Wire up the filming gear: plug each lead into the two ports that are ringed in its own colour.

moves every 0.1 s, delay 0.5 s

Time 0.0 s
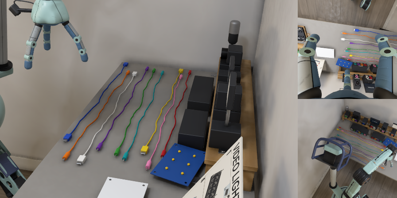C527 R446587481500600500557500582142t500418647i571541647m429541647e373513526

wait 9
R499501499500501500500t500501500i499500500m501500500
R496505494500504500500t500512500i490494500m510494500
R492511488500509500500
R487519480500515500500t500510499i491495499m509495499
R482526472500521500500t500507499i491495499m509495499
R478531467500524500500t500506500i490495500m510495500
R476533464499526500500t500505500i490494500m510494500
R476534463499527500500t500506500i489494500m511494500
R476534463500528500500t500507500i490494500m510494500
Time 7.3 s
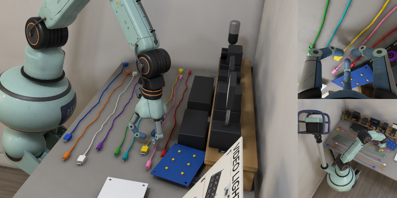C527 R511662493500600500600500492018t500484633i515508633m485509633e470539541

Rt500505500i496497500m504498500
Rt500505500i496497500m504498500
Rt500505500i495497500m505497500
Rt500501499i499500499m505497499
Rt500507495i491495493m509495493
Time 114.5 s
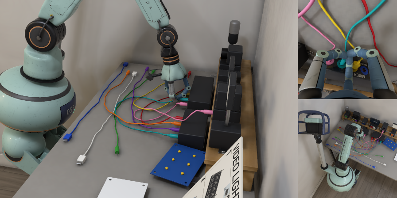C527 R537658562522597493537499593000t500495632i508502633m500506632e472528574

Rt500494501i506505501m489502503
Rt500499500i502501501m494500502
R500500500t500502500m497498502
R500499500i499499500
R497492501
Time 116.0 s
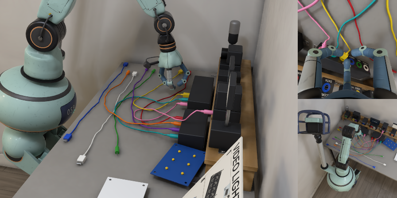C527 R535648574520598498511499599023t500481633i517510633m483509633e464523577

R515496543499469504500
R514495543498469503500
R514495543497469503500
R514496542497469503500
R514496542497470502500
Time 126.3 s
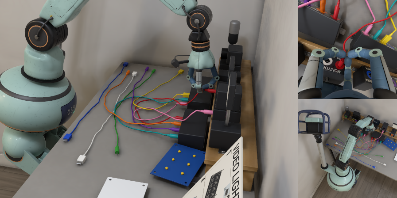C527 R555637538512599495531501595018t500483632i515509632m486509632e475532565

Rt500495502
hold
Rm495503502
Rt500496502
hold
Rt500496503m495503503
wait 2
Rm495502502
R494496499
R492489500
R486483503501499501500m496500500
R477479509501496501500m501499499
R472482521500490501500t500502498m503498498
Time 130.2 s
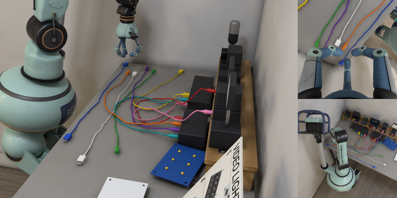C527 R485640629500600500401500516023t500481633i517510633m483510633e444513588

R501520498
R501532497
R501540497500499499500
R500540497
R500535498t500505500i495497500m505497500
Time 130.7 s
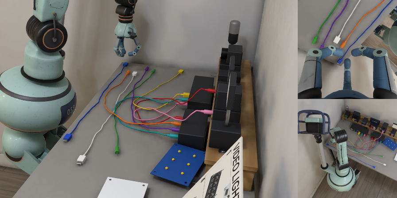C527 R484641629500600501401499515023t500481633i517510633m483510633e445514589

R500524499
R500514500
R500505500t500504500i495497500m505497500
Rt500504501i495497500m505497500
Ri495497500m505497500
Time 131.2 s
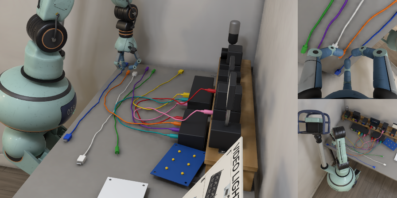C527 R485659628500600501401500514022t500481633i516510633m484509633e459521598

Rt500505500i495497500m505497500
Rt500506499i495497499m505497499
Rt500506499i495497499m505497499
Rt500501499i498499499m506496499
hold
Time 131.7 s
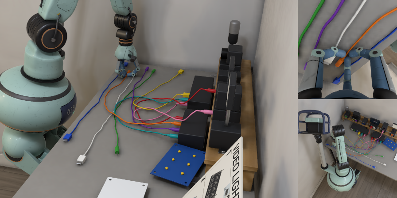C527 R485664628501600501401500514005t500488633i509505633m492505633e461523600

Rt500508494i490494492m508494492
Rt500520484i477487476m521487476
R500502500t500528473i469482458m529483458
Rt500529470i468481453m530481453
Rt500526474i469483457m529482458
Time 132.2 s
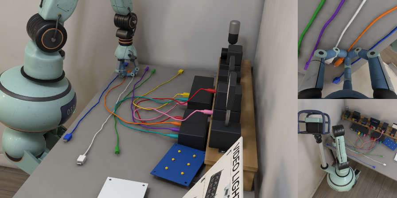C527 R485664628500600501401500514001t500489634i508505634m495504635e461522600

Ri469483458
Rt500523478i470484463m527482464
Rt500521481i473485469m525483469
R500499500t500518485i476487475m522485475
R500491500t500515488i479489480m518487481
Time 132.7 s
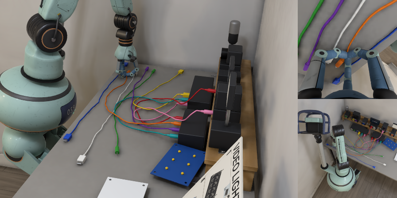C527 R485664628500600501401500514000t500493632i506503632m497504632e462523600

R500481499t500514489i480490482m517488482
R502469492500502500500
R505462482500505500500
R509465466500509500500t500515488i479489480m518487480
R513474452501513500500t500518485i476487475m521485475
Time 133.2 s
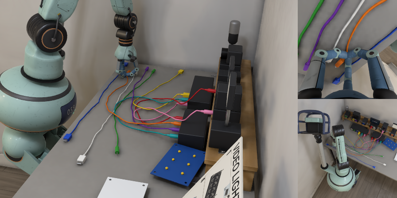C527 R485663628500600501401500514000t500493632i506503633m497504632e460522599

R516484443501515500500t500521482i473486470m524484470
R516491440501516500500t500523478i471485465m526482465
R516494438500517499500t500525475i469483460m528481460
R517494438500517499500t500527471i468482454m529480454
R517494438500516499500t500527472
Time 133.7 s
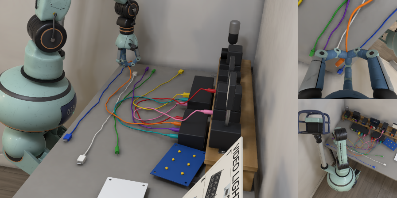C527 R488646614501600502404500526000t500493632i507502633m497504632e445513585

R517494438500516499500
R516494438499517499500
R517494437499517499500
R517494437500517499500
R517495438500517499500
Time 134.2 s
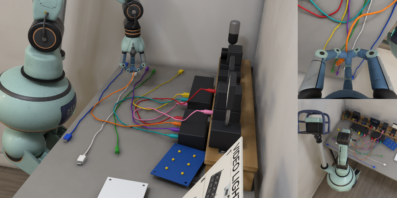C527 R496642585503600504415500552000t500493632i506503633m497505632e440512579

R517495438499517498500
R516495438499516498500
R516495437499517499500
R517495438499517499500
R517494439499517499500
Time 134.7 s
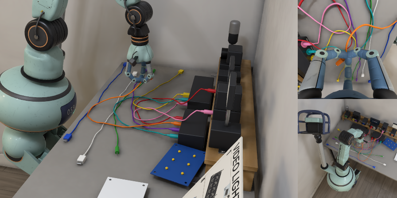C527 R504638552506600505435500576000t500493632i507503633m497505632e446514573

R516494439499517498500
R516495439499517498500
R517495439499516498500
R518496441499516499500
R520499444499515499500
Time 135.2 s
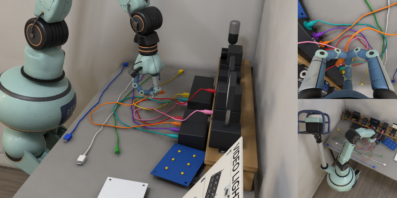C527 R514635516510600502464502593000t500493632i507503633m497505632e456521560

R525505454499512498500
R528510466499508498500
R525512481499505499500
R519512491
R511507498t500526473i468483456m529480456
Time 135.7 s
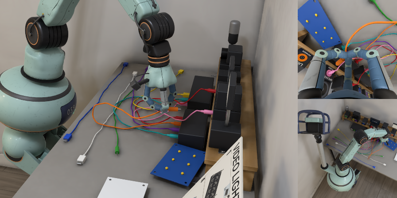C527 R523632483512599499493502600000t500493632i507503633m497505632e464533543

R504503500t500523477i470484463m527481463
Rt500521481i473485469m524483469
Rt500518485i476487476m521485476
Rt500515489i480489482m517487482
Rt500514489
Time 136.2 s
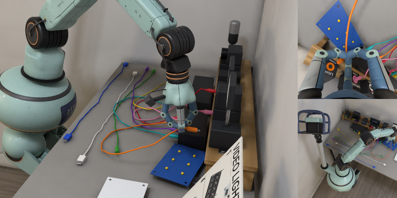C527 R534637472513599497502503600000t500493632i507503633m497505632e472545535

hold
Rt500515488
R502499499500503498500
R504498499500507495500
R505497498499511493500
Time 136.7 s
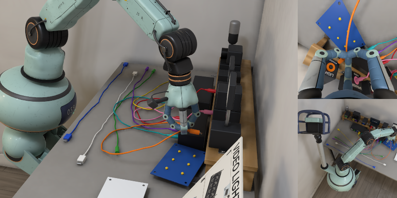C527 R534637473513599497502503600000t500493633i507502633m497505633e472545535

R506497498499513492500
R507498499499510493500
R507499499500506496500
R506499499500503498500
hold
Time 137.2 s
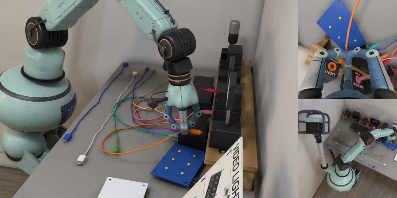C527 R535637472518598495509503600000t500493633i507502633m497504633e470543535

hold
hold
hold
hold
hold
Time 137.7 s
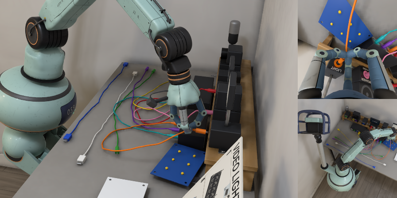C527 R539636471525596491522503597000t500493633i507502633m497504633e470542536

hold
R500500499
R501500499
R502500499
R503500499
R503500499
R503501500
R503501500500501498500t500516486i478489479m519486479
R504502500499502496500t500519483i475487474m522485474
R504502500499502496500t500521480i472486469m524483469
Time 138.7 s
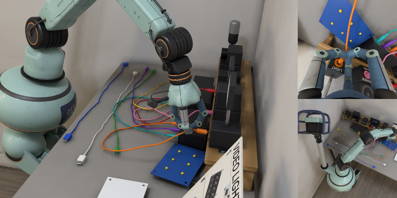C527 R539636471525596491522503597000t500493633i507502633m497504633e470543536

R506502500499502496500t500524477i470484464m526482464
R508502499499501497500t500526474i469483459m528481459
R511501498t500527471i467482454m530480454
R512500497500500499500
R513500498
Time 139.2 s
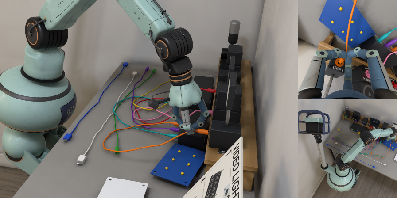C527 R540636471529595490524503597000t500493633i507502633m497505633e470542536

hold
R513502497
hold
hold
R506502499
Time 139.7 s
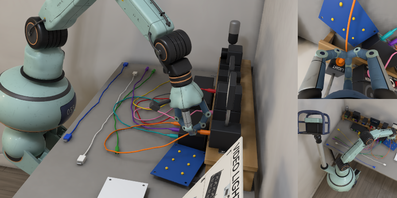C527 R542637470531594489526502597000t500493633i507503633m497505632e471543536

R500502500t500526472i467482455m529480455
R498502501t500519481i474486469m523484469
R498501501t500502494i492497490m504494490
R496500501t500489500i508506499m488504499
R493499502t500487500i510508500m485506500
Rt500488502i511509502m484506503
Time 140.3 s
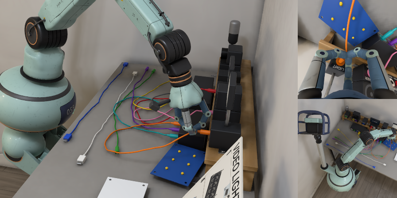C527 R542637470532594489526503597000t500493633i507502633m498505632e470542536

Rt500495501i506504502m493503502
R500501500t500500501i502501501
Rt500502500m501500500
R499499500i499499500
R496492501
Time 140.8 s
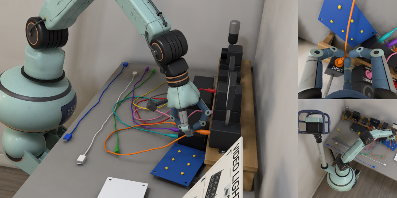C527 R539636471532594489526503597024t500480633i516510632m483509632e469540537

R492484502500501500500
R483481505500505501500
R474483508501511502500
R466492512502520504500
R461501514503527506500
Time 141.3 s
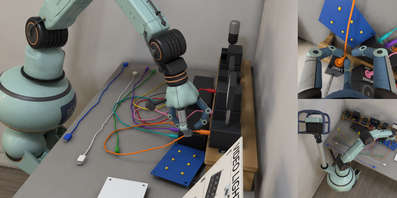C527 R539635471531594489526503597023t500481633i517510633m483510632e468539538

R459507515504531506500
R459510516505532506500
R459511515506532506500
R459510515506531505500
R459510515506531504500
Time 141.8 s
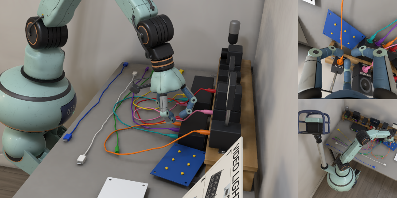C527 R524630476523596484551502586022t500481633i516510633m483510632e461529546

R459510515507531503500
R459510515507531502500
R459511515507531502500
R462510514507529501500
R466508512506526500500
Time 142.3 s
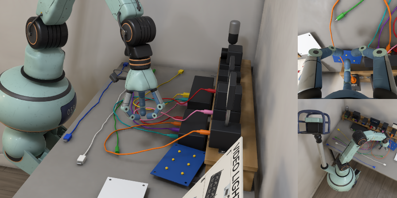C527 R501635485506599486590501544022t500481633i516510633m483510632e455524551

R474506508505519500500
R484504505503512500500
R493502503
hold
R500500500
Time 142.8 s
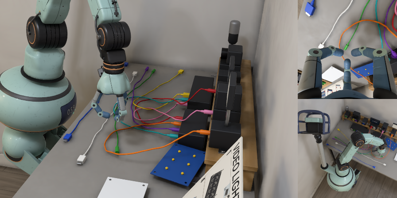C527 R480640494500600497599499490022t500481633i516510633m483510632e449520553

hold
R500502500
R501509500
R502518500501501500500
R504530499
R504539499
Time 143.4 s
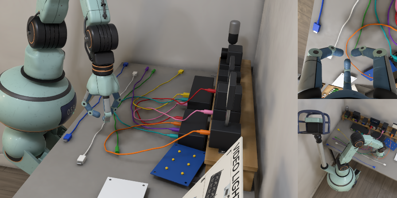C527 R476641496500600500598500479022t500481633i516510633m483510632e448520553

R503538500
R502532500t500505500i496498500m504498500
R501522500
R501513500i496497500m504498500
R500505500t500504500i496497500m504498500
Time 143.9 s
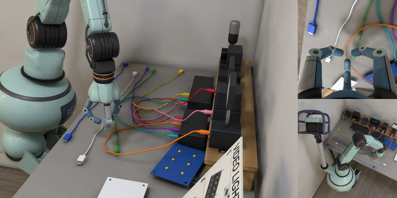C527 R477654495500600501598500478022t500481633i516510633m483510632e453525545

Rt500504500i496497500m504498500
Rt500504500i496498500m504498500
Rt500504500i495498500m504497500
Rt500505500i495498500m504497500
Rt500505500i495497500m504497500
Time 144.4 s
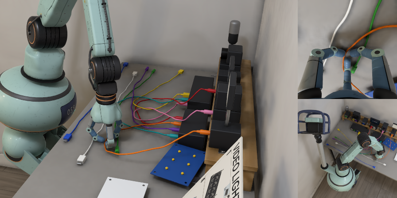C527 R477664495500600501598500478013t500486633i513507633m487508632e457530540

R500501500t500506499i495497499m505497499
Rt500501499i499499499m505497499
Rt500507495i491495493m508495493
Rt500518485i477487477m522487478
Rt500527474i469482459m531483460
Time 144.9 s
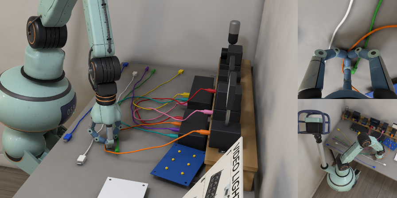C527 R477664495500600500598500478003t500491634i508505634m492505633e457530540

Rt500529469i467481452m533481453
hold
hold
R500493500
R501484499
R505479492500501500500
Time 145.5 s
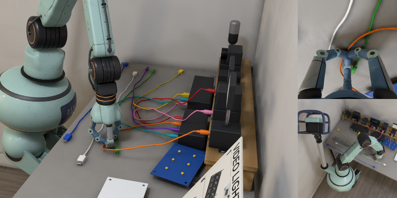C527 R477664495500600500598500478000t500494633i507504633m493505633e457530540

R511480483500503500500
R518487473500505501500
R523495465500506501500
R525500461500506500500
R525502461500506500500
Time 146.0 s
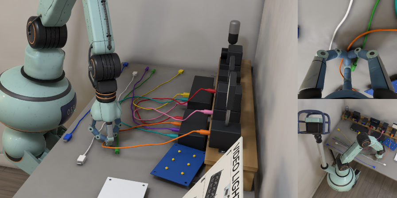C527 R478660495500600500598500478000t500494633i506505633m493505633e456528542

R524503464499506500500
R522505467499505499500
R516510475499503499500
R510515484499502500500t500527470i468481453m532481454
R505516492t500519479i474484467m525485468
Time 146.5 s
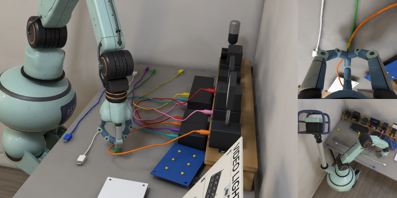C527 R490655475499600501595501468000t500494633i506505633m493504633e460537533

R502515497t500502493i492495489m508495489
R500509500t500488500i508504499m492504499
Rt500487501i511506500m490506500
Rt500487501i512507501m489507502
R500500500t500495500i506504501m494504501
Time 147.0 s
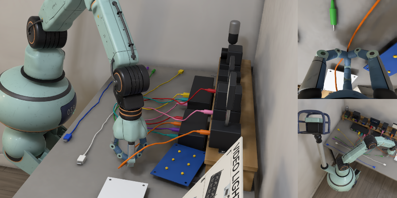C527 R497661464499600500593501462000t500494633i506504633m493504633e464547525

Rt500500499
hold
Rt500501500i499499500
hold
R500499501m500499500
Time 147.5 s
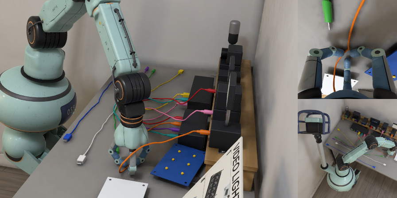C527 R497663463499600500593501462023t500480633i517509632m484509632e465548524

R501494506
R502489513
R500486523
R498485532
R495485538501499500500
R492483539501495500500
R488479531500487500500
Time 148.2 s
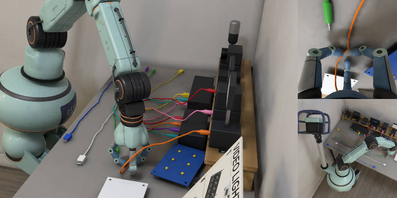C527 R498662465499600500593501462023t500481632i516509632m483509632e465546526

R484476523500481500500
R483476516501478500500
R484478512501478500500
R487483508501483500500
R491489505501489500500
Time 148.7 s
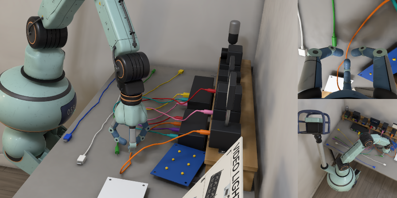C527 R495652484500600499596500471023t500481632i516509632m483509632e460532540

R496494503501494501500
hold
R501500500500500500500
hold
hold
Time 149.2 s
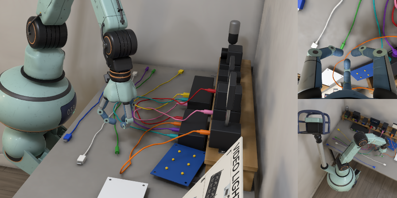C527 R487642491501600500600499502022t500481632i516509632m483509632e453524548

R500509500
R500519500
R501532501
R501539501
R501539501
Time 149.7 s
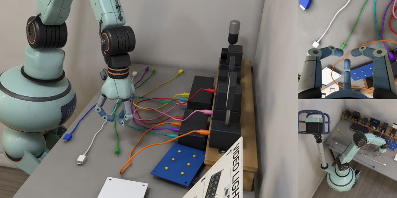C527 R487641491500600500600500506022t500481632i516509632m483509632e453524549

R500532501499500500500t500505500i496498500m504498500
R500523501
R500513500i496498500m504498500
R500505500t500504500i496498500m504498500
Rt500504500i496498500m504498500
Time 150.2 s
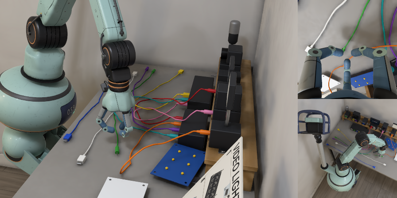C527 R487656492500600501600500506022t500481632i516509632m483509632e459530541

Rt500504500i496498500m504498500
Rt500504500i496498500m504498500
Rt500505500i496497500m504498500
R500501500t500505500i496497500m504497500
Rt500503499i495497499m505497499
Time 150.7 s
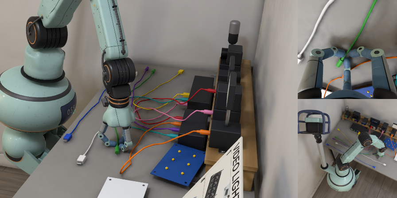C527 R487664492500600500600500506011t500487632i511507632m488507632e461534538

Rt500501499i499499499m505496499
Rm506496498
hold
Rt500501499m506496499
Rm505496499
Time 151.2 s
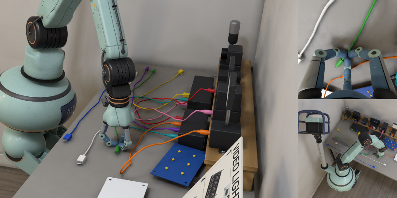C527 R487664492500600500600500506004t500490634i509505634m492506634e461533539

Rt500507495i492495494m508494493
Rt500519486i478487479m520487477
Rt500527474i470483462m529482458
Rt500528471i469482457m530481453
Rt500525474i470484460m530481457
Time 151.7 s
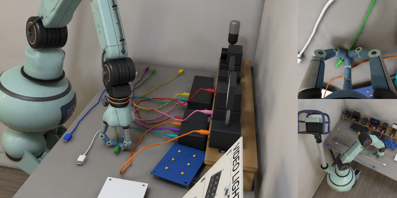C527 R487664492500600499600500506002t500489634i509505634m496504634e461533539

Rt500523478i472485467m527483464
R500495500t500520483i475487474m525484471
R500486500t500517486i478489479m522486477
R502475504500498500500t500514489i482491484m518488482
R505465511500495500500
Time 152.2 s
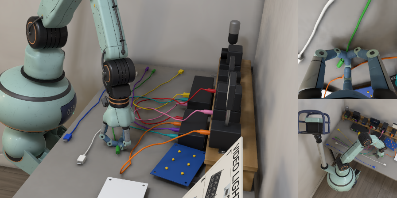C527 R487664492500600500600500506000t500493632i507502631m497504632e461534538

R509465524500491500500
R515474539499486500500t500516487i480490481m519487479
R519485549499482500500
R521494553499481500500
R522498555499480500500t500518485i477488477m522485475
